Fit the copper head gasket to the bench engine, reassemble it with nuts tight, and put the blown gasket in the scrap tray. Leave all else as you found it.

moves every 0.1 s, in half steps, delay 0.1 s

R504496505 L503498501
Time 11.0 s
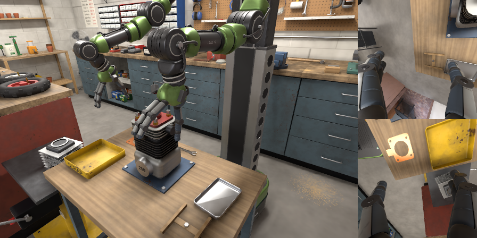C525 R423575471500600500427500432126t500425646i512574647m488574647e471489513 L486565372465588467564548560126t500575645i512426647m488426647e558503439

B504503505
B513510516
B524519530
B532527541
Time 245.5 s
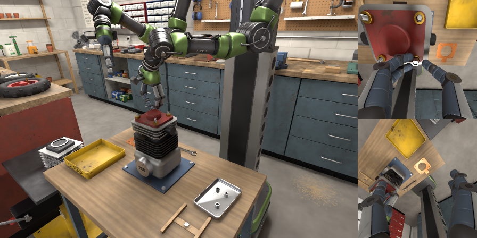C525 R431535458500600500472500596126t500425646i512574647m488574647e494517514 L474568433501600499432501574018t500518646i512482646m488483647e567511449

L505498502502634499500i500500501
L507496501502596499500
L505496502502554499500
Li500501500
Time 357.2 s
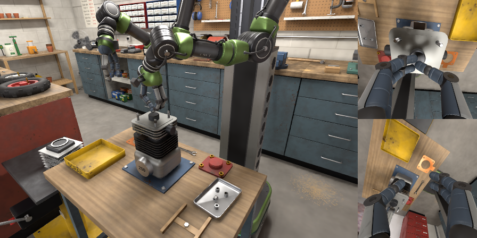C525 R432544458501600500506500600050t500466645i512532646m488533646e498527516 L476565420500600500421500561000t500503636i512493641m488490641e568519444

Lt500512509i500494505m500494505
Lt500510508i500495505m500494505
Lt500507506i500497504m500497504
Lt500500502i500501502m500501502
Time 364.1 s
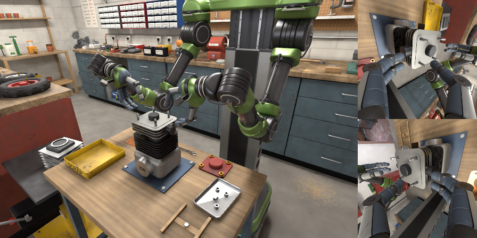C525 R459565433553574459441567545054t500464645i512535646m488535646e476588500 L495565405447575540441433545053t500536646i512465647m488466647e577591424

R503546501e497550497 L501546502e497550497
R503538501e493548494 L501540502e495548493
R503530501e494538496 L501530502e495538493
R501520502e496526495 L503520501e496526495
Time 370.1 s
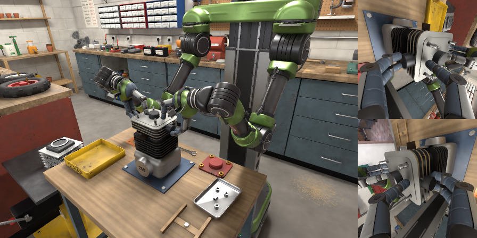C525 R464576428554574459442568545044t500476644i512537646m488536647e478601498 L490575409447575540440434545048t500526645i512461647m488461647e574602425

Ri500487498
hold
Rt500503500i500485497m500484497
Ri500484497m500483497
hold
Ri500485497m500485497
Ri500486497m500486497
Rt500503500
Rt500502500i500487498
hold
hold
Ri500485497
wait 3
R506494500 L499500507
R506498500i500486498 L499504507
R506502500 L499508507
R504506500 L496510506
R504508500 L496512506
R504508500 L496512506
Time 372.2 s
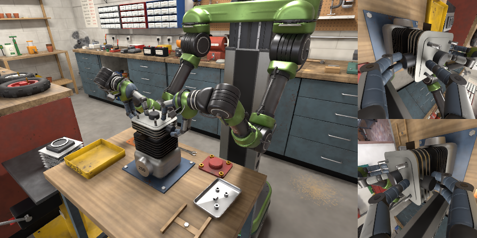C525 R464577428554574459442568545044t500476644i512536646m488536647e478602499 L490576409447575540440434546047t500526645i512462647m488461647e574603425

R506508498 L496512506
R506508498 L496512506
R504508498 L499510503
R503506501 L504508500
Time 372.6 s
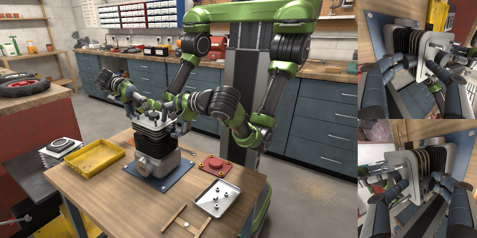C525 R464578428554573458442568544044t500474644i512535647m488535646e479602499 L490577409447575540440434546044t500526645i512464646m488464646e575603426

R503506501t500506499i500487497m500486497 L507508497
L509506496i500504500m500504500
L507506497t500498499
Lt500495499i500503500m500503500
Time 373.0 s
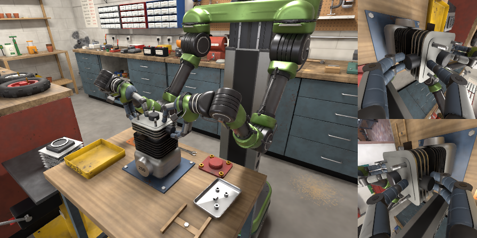C525 R464578428554573458442569544044t500473644i512534646m488533646e479602500 L491578408447575540441433546043t500528645i512467646m488468646e576604426

Li500503500
hold
Lm500502500
hold
Lt500497500i500501500m500501500
Lt500501500i500499500m500499500
Lt500501500i500498500m500498500
Lt500503500i500497500m500497500
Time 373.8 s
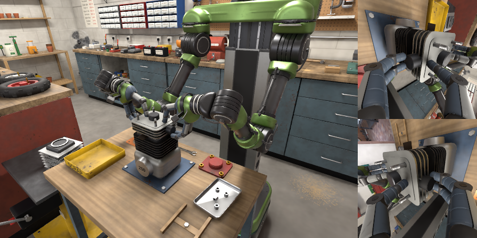C525 R464578428554573458442569544044t500473644i512534646m488533646e479602500 L491578408447574541441433545044t500530645i512468646m488468646e576604426

Lt500503500i500496500m500496500
Lt500503500i500498500m500498500
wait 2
Lt500501500
hold
L501498502
L498498505
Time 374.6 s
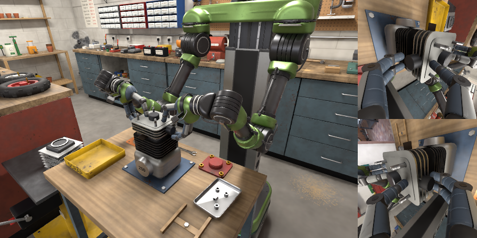C525 R464578428554573458442569544044t500473644i512534646m488533646e479602500 L491579408447574541441433545051t500534645i512465646m488466646e576604426

R506502498 L494498507
R507502497 L492498508t500499500
R509502496 L490496508
R511502495 L489496511m500501500
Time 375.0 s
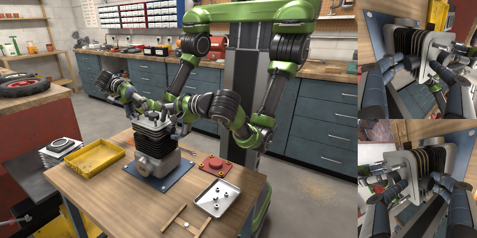C525 R464578428554573458442569544043t500473644i512534646m488533646e479602500 L490579409447574541441433545052t500533645i512464646m488464646e576604426

R512502493 L489496511i500503500m500503500
R514502492t500508499i500487497m500487497 L491494510i500505500m500505500
Rm500486497 L495494509i500507499m500507499
Rt500509500i500485497m500485497 Li500508499m500508499
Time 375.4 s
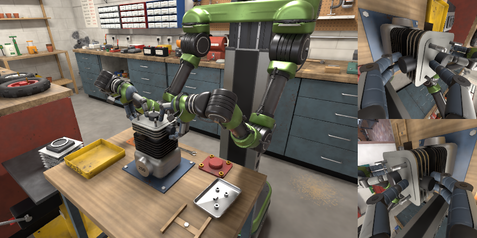C525 R464579428554572458442569544044t500474643i512535646m488534646e479603499 L488579410447574541441433545055t500533645i512460647m488461646e575604427

Rt500509499m500484496 L500494504t500498500i500504500m500503500
Ri500484496m500483496 Lt500495500i500506500m500505500
Rt500508499 Lt500494499i500507499m500506499
Li500508499m500508499
Lt500497499i500507499m500506499
R509500496 L503494501t500498500m500506500
R507496497 Lt500499500i500506500
R506492500 L503492501
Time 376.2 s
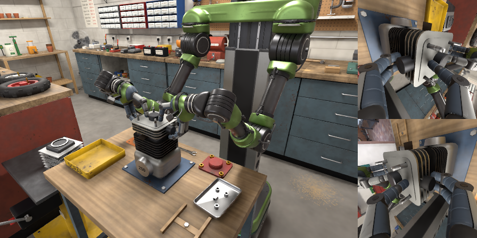C525 R464578428555572458443569544044t500474643i512535646m488534646e480603499 L487579410447574541441433545054t500530645i512458647m488460646e575604427

R506488500 L503490501m500507500
R506484500 L503486501t500498500i500508499m500508499
R506482500 L503480501t500497500i500510499m500509499
R506478500t500507500i500485497m500485497 L504474500t500496500i500511499m500510499
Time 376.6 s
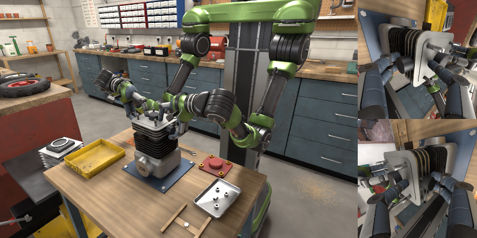C525 R464577428554573458442568544043t500475644i512535646m488534646e479602499 L487578410447574541441433545055t500530645i512458647m488459647e575604427

R506474500 L504472500i500509499m500509499
R506472500 L504470500t500498499
R508472499t500506499i500486497m500486497 L506466500m500508499
Rt500505499i500487497m500487497 L506472500t500499500i500508499
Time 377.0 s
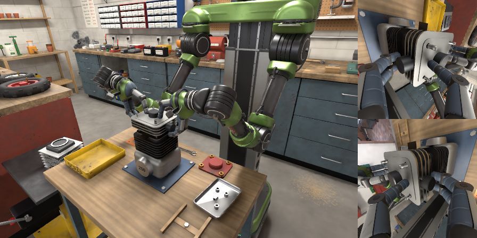C525 R464574428554573458442569544043t500475644i512535646m488534646e478601498 L487575410446574541442432545054t500530645i512458647m488459647e574603426

Ri500488497 L506478500t500498500
Li500509499m500509499
Ri500487498m500486497 L504490500
R506496500t500506499i500486497m500485496
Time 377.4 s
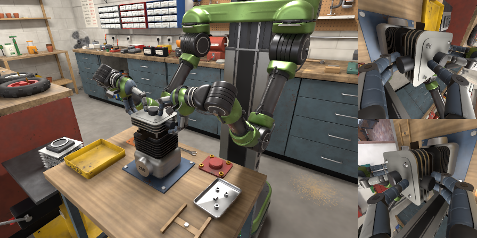C525 R464573428554573458442569544044t500474644i512535646m488534646e477600498 L487573410446574541442432545054t500529645i512457647m488459647e573602425

Rt500507499i500485497
hold
Lm500508499
R506494500 L504490500t500499500
R504488500 L504484500
R504480500 L504474500
R504472500 L504464500
R504464500 L504458500
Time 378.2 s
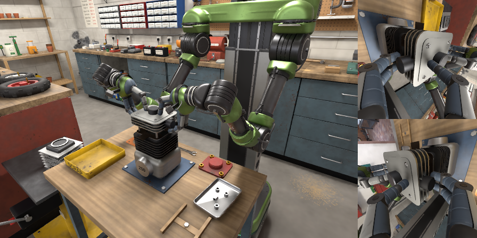C525 R464572428555573458442569544043t500474644i512535646m488534646e477600497 L487572410446573541442432545054t500529645i512457647m488458647e572602425

R504458500 L504452500i500509499
R506454500 L504452500
R506454500t500507499i500487497m500487497 L504450500
R506454500 L504450500
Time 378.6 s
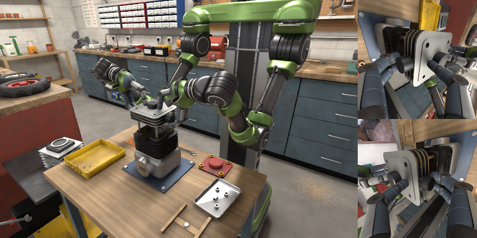C525 R464566428555572458443569544043t500474644i512534646m488534646e474598496 L487566410446574541442432545054t500529645i512457647m488458647e570599422

R504456500 L504452500
R505458502 L505454502
R505462502 L505458502
R505466502 L505462502
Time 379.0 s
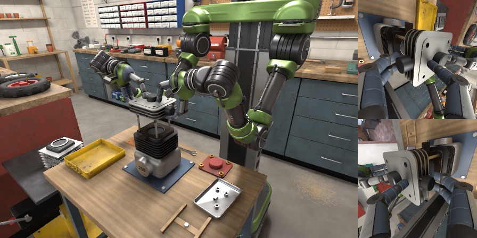C525 R464559428555573458442569544044t500474644i512534646m488534646e471594493 L487559410446574541442432545054t500529645i512457647m488458647e567596419

R504472500 L503468501
R504478500 L503476501
hold
hold
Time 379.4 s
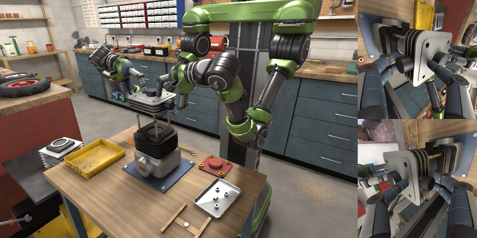C525 R464555428555573458442569544044t500474644i512534646m488534646e469592492 L487555410446574541442432545054t500529645i512457647m488458647e565594418

hold
hold
R492496482 L492492482
R481496460 L479492461
R464496435 L464492435
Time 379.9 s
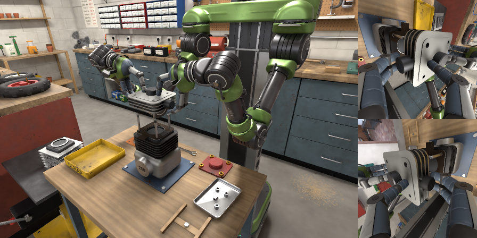C525 R464554428554573458442569544044t500474644i512534646m488534646e469591492 L487554410446574541442432545054t500529645i512457647m488458647e565593417

R455498419 L455494419
R450496411 L450494411
R449496409 L449492409
R449494409 L449490409
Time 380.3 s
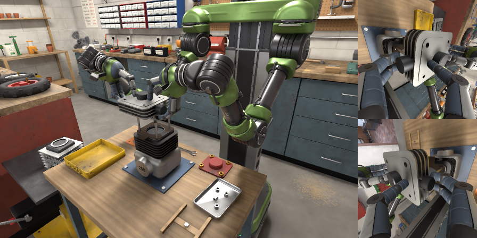C525 R457554416555573458442569544044t500474644i512534646m488534646e466585486 L480554398446574542442432545054t500529645i512457647m488458647e562587412

R449496409 L449492409
R450506411 L449502409
R453520413 L451516414
R462546429 L461542427
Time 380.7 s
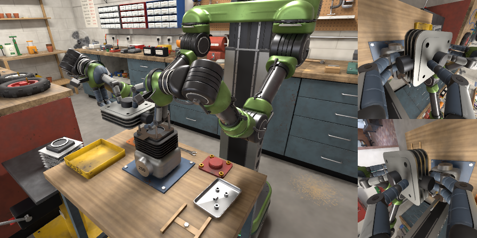C525 R448554401555572458442569544044t500474644i512534646m488534646e462574478 L471554383447573542442432545054t500529645i512457647m488458647e558576404

R473570446 L471566447
R486590471 L485586469
R496600486 L495596487
R501606497 L501602497
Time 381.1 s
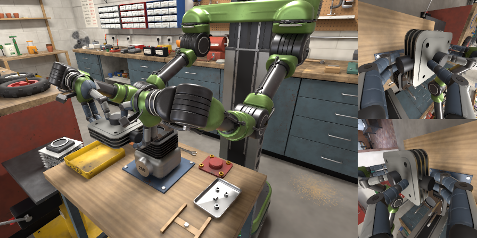C525 R442564390555572458442569544044t500474644i512534646m488534646e461569475 L465564373446573542442432545054t500529645i512457647m488458647e557572401

R504608500 L503604503
R505608502 L503604503
R505608502 L503602503
R505608502 L503602503
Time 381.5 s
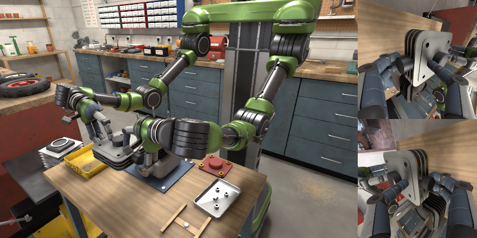C525 R442582390555573458442569544043t500474644i512534646m488534646e464575477 L465582372446573541442432545054t500529645i512457647m488458647e560578404

R503606503 L503602503
R503608503 L503602503
R503604503 L503600503
R505596502 L503590503
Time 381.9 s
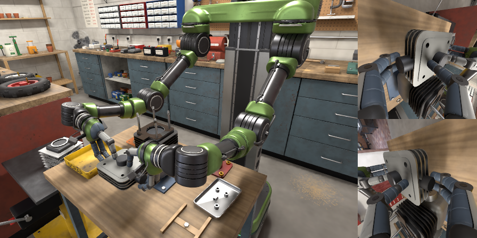C525 R442599390555572458442569544043t500474644i512534646m488534646e466579479 L465599372446573541442432545054t500529645i512457647m488458647e562582407

R505584502 L503578503
R505564502 L503558503
R505546502 L503542503
R505532502 L503528503
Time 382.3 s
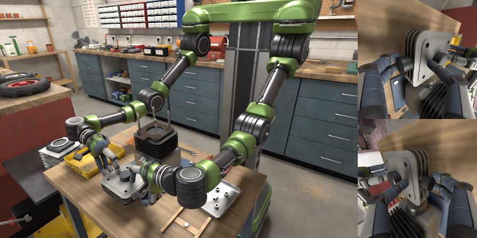C525 R442614390555572458442569544043t500474644i512534646m488534646e466580479 L465614372446573541442432544054t500529645i512457647m488458647e562583407

R503524503 L503520503
R503516501
hold
L503492501
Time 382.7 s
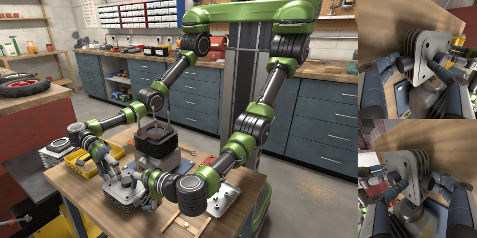C525 R442620390555573458442569544043t500474644i512534646m488534646e465579479 L465620372446573541442432545054t500529645i512457647m488458647e562583407

hold
R505494502
hold
hold
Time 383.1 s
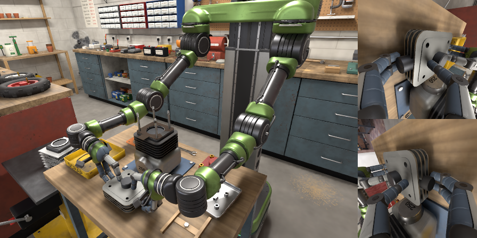C525 R442620390555572458442569544044t500474644i512534646m488534646e465578479 L465620372446573541442432545054t500529645i512457647m488458647e562583407

hold
R504498500 L503492503
R503502501
R503504501 L503494503m500509499
R503504503 L503494501
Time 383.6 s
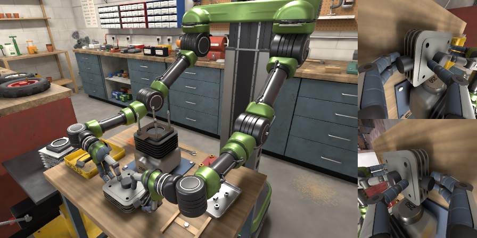C525 R442621390555572458442569544044t500474644i512534646m488534646e465579479 L465621372446574541442432545054t500529645i512457647m488458647e562583407

R505504502m500486497 L503494501
R505504502
hold
Lt500498499
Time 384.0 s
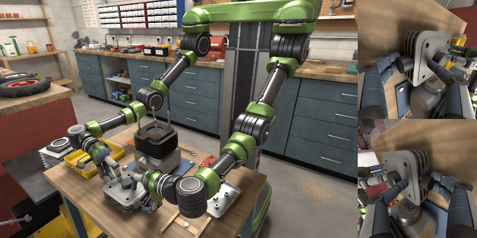C525 R442622390555572458443569544044t500473644i512534646m488534646e465578479 L465621372446574541442432545054t500529645i512457647m488458647e562583407

Rt500509499i500486497m500485496 Lt500499500
Li500508500m500508500
hold
Lt500501500
Li500507499m500507499
L506492500
L508492499i500508499m500508499
L511492495t500498499i500509499m500509499
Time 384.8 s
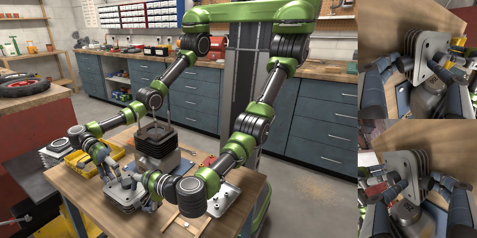C525 R442622390555572457443570543044t500473644i512534646m488533646e465578479 L465621372446574541442432545054t500529645i512457647m488458647e562583407

L511492495
L513492495t500499500
L513490495i500507500
Ri500488497m500487497 L513490495t500501501i500506500m500506500
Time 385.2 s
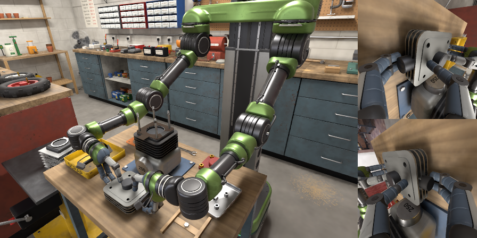C525 R442622390555572458443570543044t500472644i512533646m488532646e465578479 L466621371446573541442432545051t500528644i512459647m488459647e563583407

Rt500509499i500489497m500488497 L513490495t500502501i500504500m500504500
L514490492t500502500i500503499m500503499
Ri500490497m500489497 L514490492t500503500m500504499
L514494492t500506501i500507499m500507499
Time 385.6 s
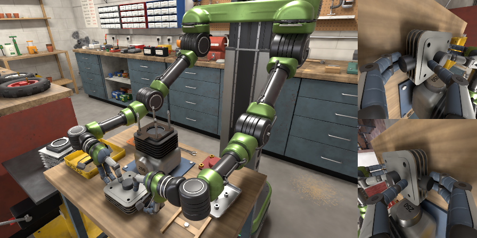C525 R442622390555572458443570543044t500472644i512533646m488532646e465578478 L467621371446573541442432545054t500530645i512459647m488459647e563583407

L514494492i500510499m500510499
Rt500507499i500491498m500490497 L517500493i500506500m500507500
L516498491t500502500i500501500m500502500
Ri500492498 Lm500499500
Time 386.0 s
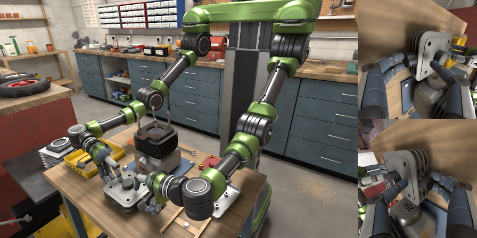C525 R442622390554573458442568544043t500472644i512533646m488532646e465578478 L469620369446574541441433545052t500535646i512466646m488466646e564583406

Rm500491498
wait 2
Rt500505499i500493498m500492498
Rt500502500i500498500m500497500
R501496502t500499500i500501500m500501500
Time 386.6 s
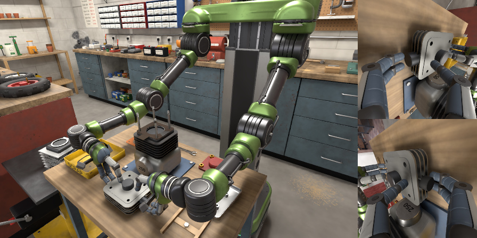C525 R442622390554573458442568544043t500472644i512533646m488532646e465578478 L470620368447574541441433545054t500536646i512465646m488466646e564583405

R500496504t500498500i500501500m500501500
R496496506
R495496509
R491496510
